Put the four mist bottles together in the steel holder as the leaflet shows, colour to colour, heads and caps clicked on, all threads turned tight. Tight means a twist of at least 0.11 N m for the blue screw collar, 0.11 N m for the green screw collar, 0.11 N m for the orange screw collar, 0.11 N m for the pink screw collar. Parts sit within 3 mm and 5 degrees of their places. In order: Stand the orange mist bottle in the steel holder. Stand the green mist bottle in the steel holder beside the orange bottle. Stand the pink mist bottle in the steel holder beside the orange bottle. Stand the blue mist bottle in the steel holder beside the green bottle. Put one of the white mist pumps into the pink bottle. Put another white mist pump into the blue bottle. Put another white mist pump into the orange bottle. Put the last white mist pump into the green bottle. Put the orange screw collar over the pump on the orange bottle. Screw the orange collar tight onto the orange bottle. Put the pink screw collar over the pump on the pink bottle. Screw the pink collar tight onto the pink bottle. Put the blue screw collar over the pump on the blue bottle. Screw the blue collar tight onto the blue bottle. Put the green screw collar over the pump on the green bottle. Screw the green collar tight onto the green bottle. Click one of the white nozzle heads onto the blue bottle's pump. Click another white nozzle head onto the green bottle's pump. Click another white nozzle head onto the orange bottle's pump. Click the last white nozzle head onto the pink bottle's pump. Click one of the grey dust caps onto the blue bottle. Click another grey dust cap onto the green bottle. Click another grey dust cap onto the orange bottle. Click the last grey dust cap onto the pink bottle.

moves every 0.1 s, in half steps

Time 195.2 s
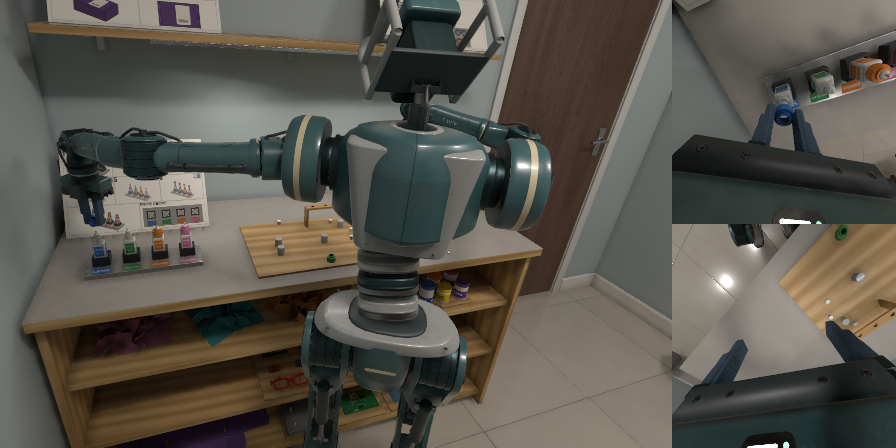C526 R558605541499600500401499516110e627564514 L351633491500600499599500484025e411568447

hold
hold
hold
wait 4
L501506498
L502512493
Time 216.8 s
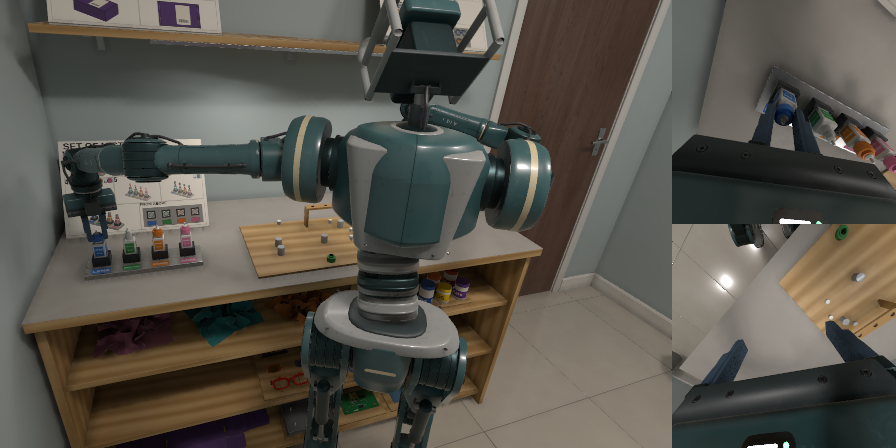C526 R558605541499600500401499516110e627564514 L351644490500600499581501559025e411570449

L499502498500546500500
L500502500500586500500
L500502500500608500500
L500502500500612500500
L500502500500612500500
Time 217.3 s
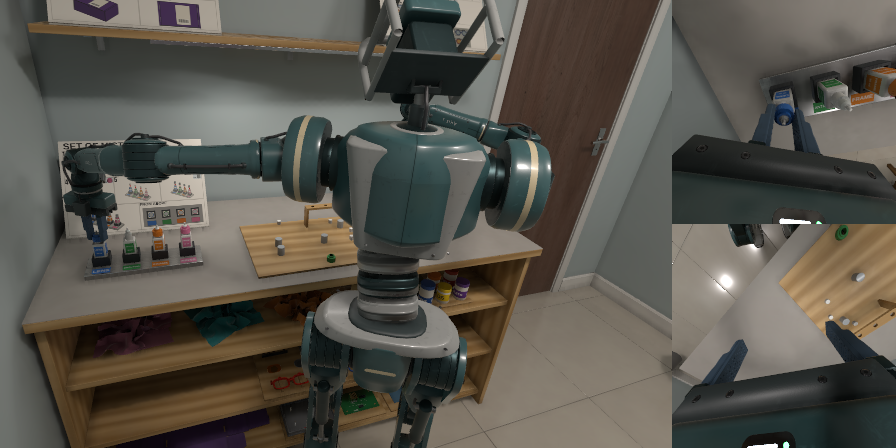C526 R558605541499600500401499516110e627564514 L351644490499600499598500481025e411570448

L500502500500612500500
L500502500499612498500
L500502500499614498500
L500502500500612500500
L500502500500612500500e499510498
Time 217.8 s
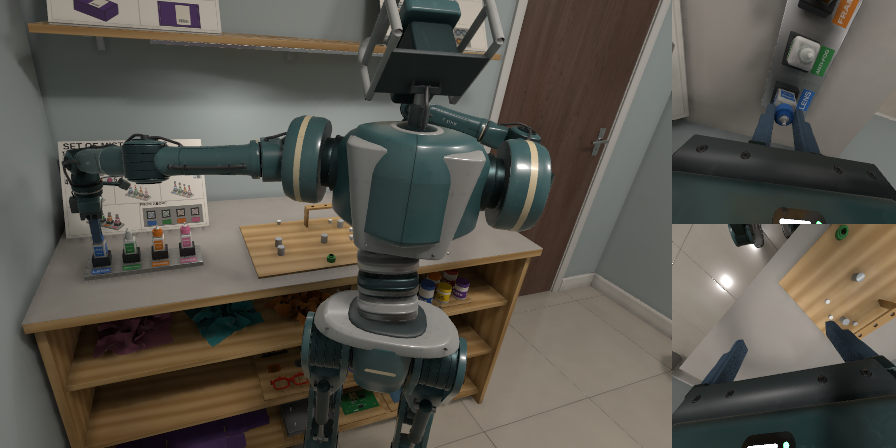C526 R558605541499600500401499516110e627564514 L351644490499600499535500407025e411571448

L500502500499612498500
L500502500499612498500
L500502500500612500500
L502502499500612500500
L500502500499612498500
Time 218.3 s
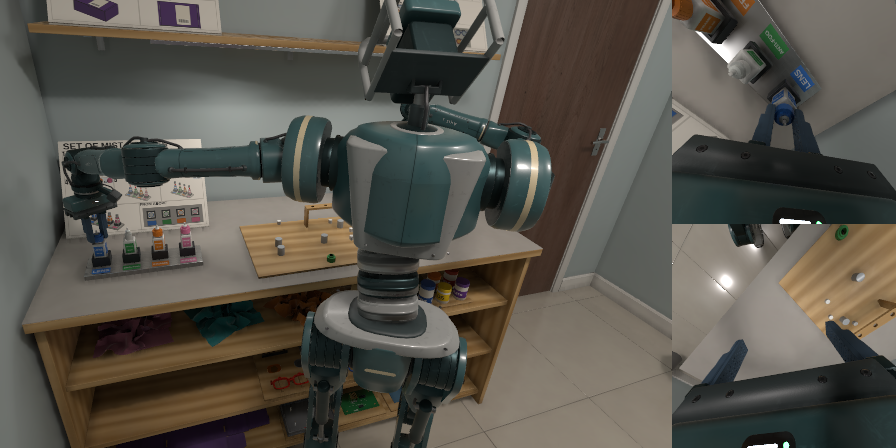C526 R558605541499600500401499516110e627564514 L351644490499600500439499421025e411572448

L500502500499612498500
L500502500500612500500
L502502499500612500500
L500502500500614500500
L500502500499612498500
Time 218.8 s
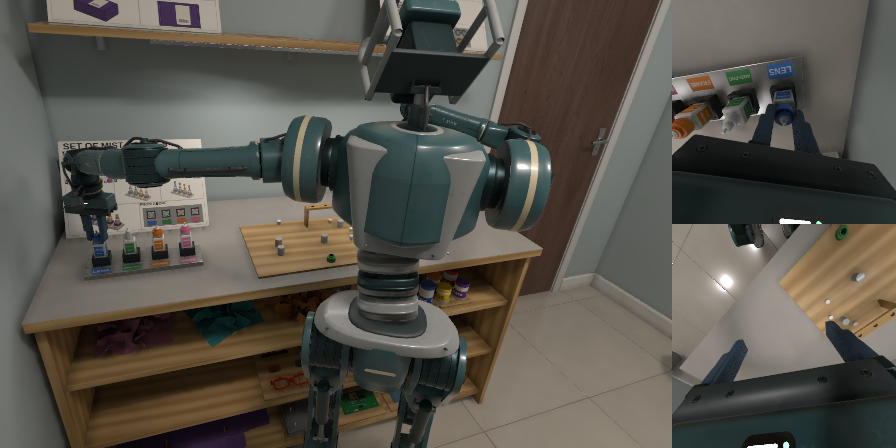C526 R558605541499600500401499516110e627564514 L351644490500600500401500510025e411572448

L499502498499612498500
L500502500500608500500
L501502498500584500500
L500502500500556500500e500508500
L500502500500542500500
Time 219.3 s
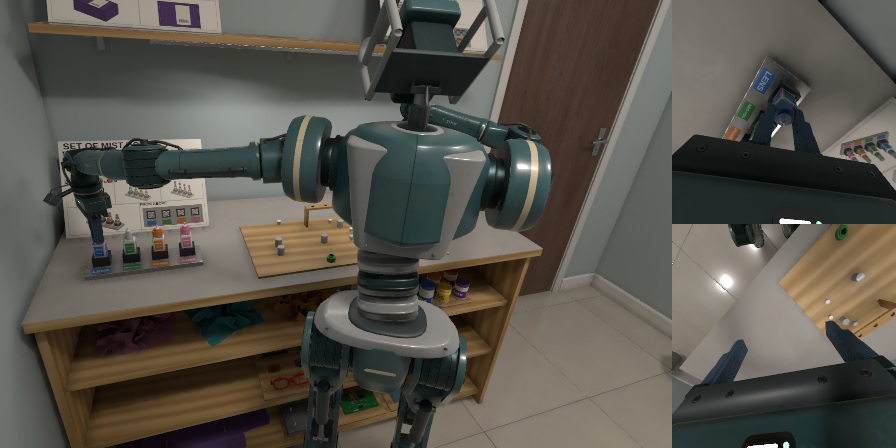C526 R558605541499600500401499517110e627564514 L351644490500600500435500576025e411573448

L500502500500540500500
L499502498500540500500
L499502498498540501500
L500502500498538501500
L500502500498540501500
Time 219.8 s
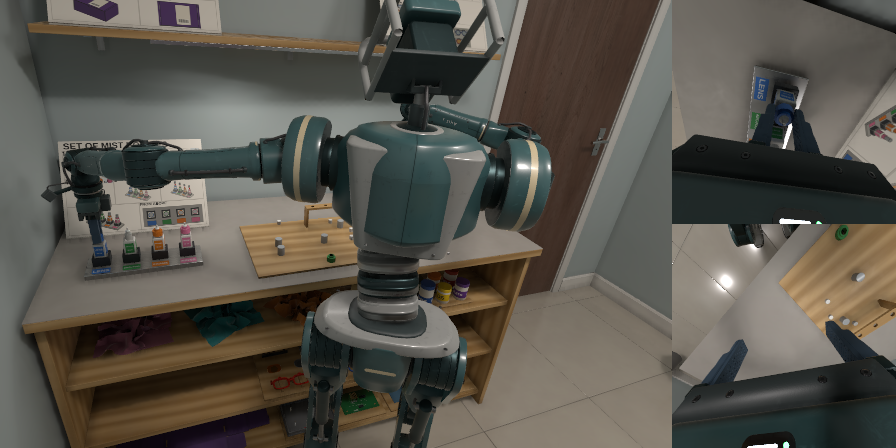C526 R558605541499600500401499516110e627564514 L351644490500600499466501594025e411573448

L499502498499540498500
L499502498499540498500
L500502500500538500500
L500502500498540501500
L499502498500540500500
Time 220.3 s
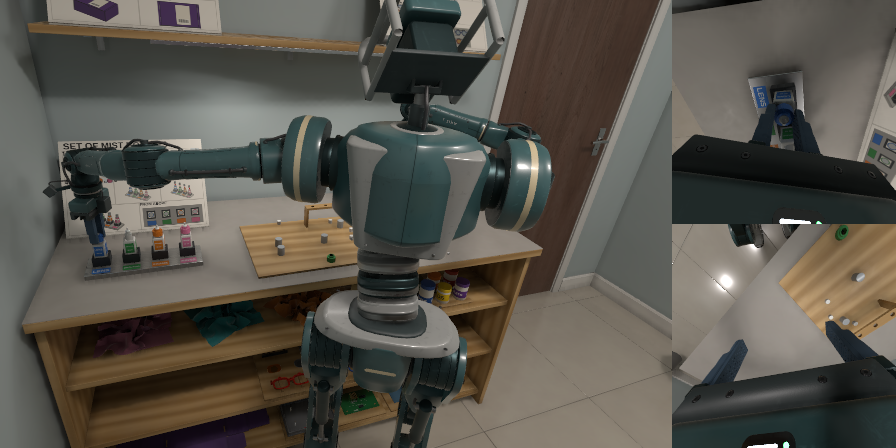C526 R558605541499600500401499516110e627564514 L351644490500600499501501600025e411573448

L499502498500538500500
L500500500500488500500
hold
hold
hold
hold
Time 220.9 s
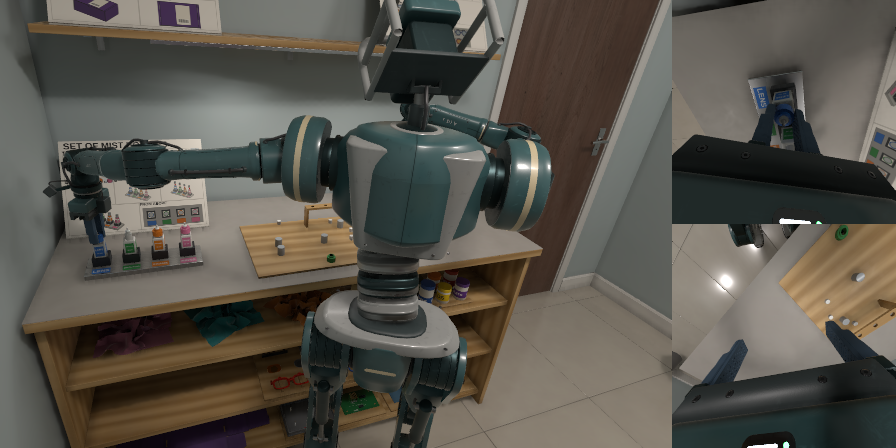C526 R558605541499600500401499516110e627564514 L351644490500600499499501600025e411573448

L501500502500510500500
L501500502500520500500
L500500500500524500500
L500500500500522500500
L500500500500514500500
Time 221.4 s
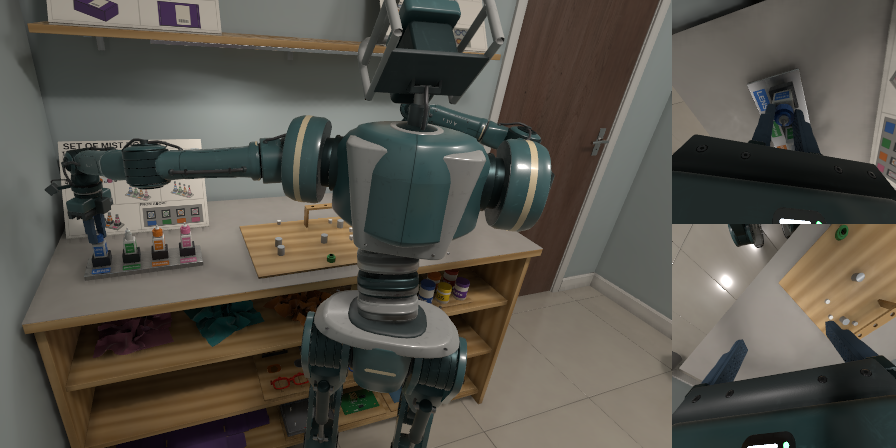C526 R558605541499600500401499516110e627564514 L351644490500600499514501599025e411573448

hold
hold
L500500500500490500500
L500500500500480500512
L500500500500484500500
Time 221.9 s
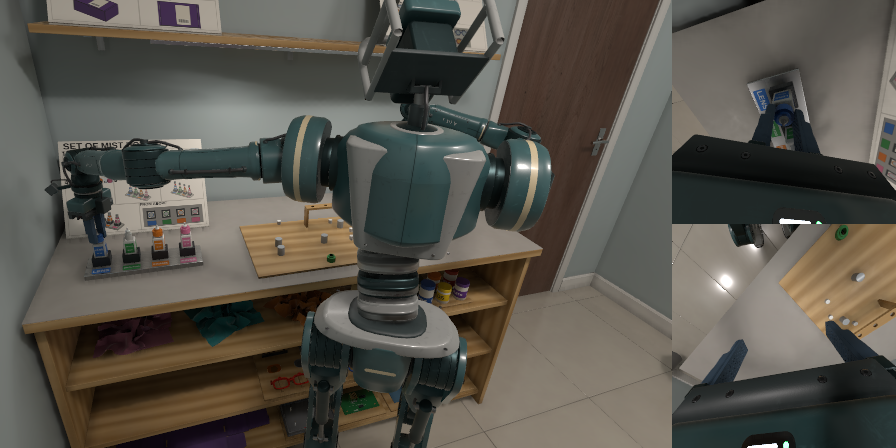C526 R558605541499600500401499516110e627564514 L351644490500600499509501600028e411573448

hold
hold
L500496500500500500506
L500472500
L504446501500502500500
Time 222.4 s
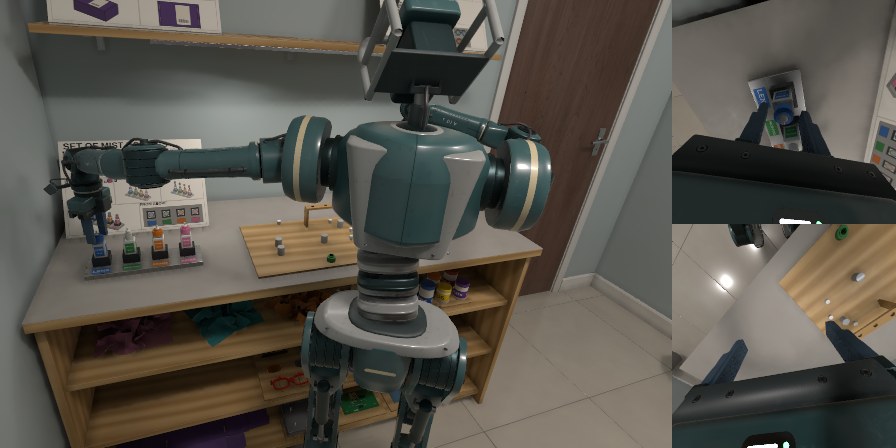C526 R558605541499600500401499516110e627564514 L351642490500600499507501600043e411573448

L531430506500512500500
L564434514500524500500
L599458521500538500500
L621488528500546500500e516500442
L632506531499548498500e515508455
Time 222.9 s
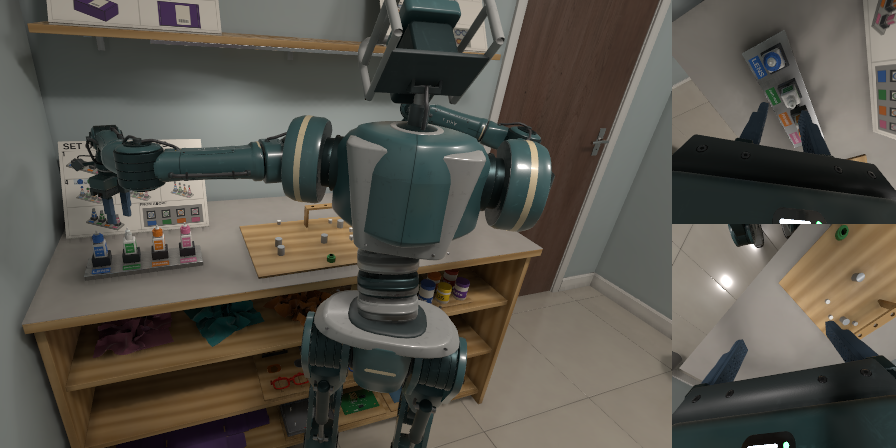C526 R558605541499600500401499516110e627564514 L369630495499600499531501595043e414569434

L634510531499550498500
L636512530499550498500
L636512530499550496500e503498489
L635512533499550496500e497502505
L635512533501550498500e494504518
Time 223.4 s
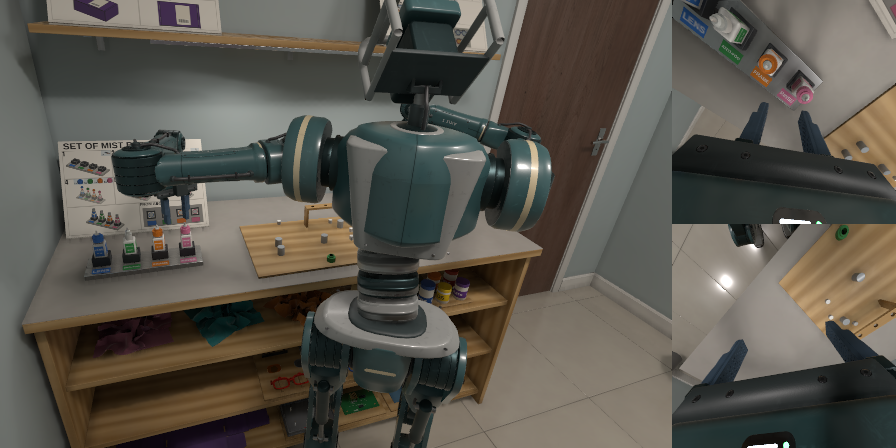C526 R558605541499600500401499517110e627564514 L404633503499600499569501572043e416569430

L637512532501550498500e490498532
L637510532499550498500e484498550
L636512530499550498500e482498565
L636512530499550498500e482498579
L634510531499550496500e485500601
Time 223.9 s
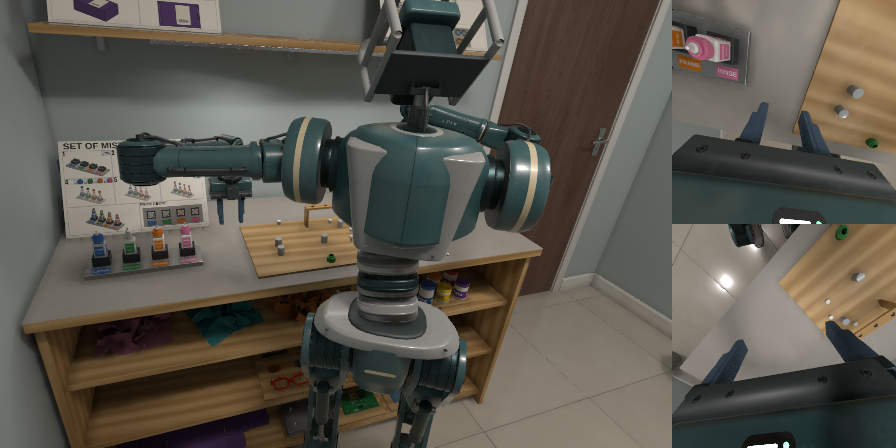C526 R558605541499600500401499517110e627564514 L439635512499600499594501534043e411569444

L632510531499550498500
L632512531501550498500
L634512531501550498500
L634510531499550498500
L632510529499548498500
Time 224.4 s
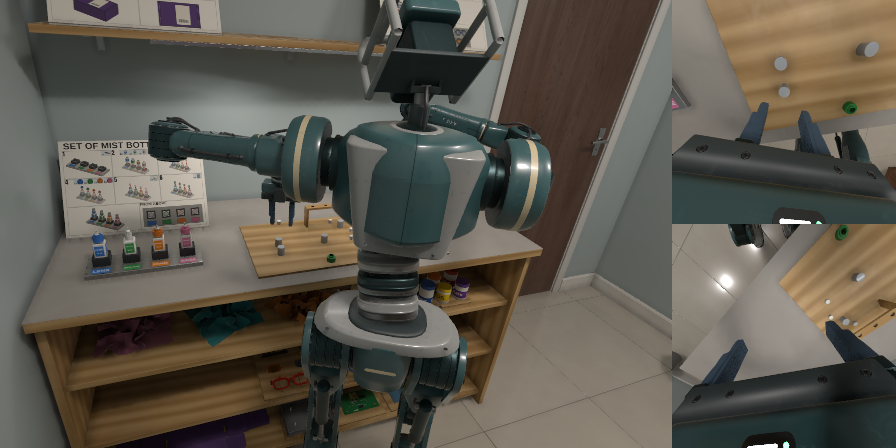C526 R558605541499600500401499516110e627564514 L474638521499600499599501489043e413568481

L631510527499548498500e569502651
L629510520499548498500e582500640
L616510492501546498500e583502610
L594514463501542498500
L558532454502536499500
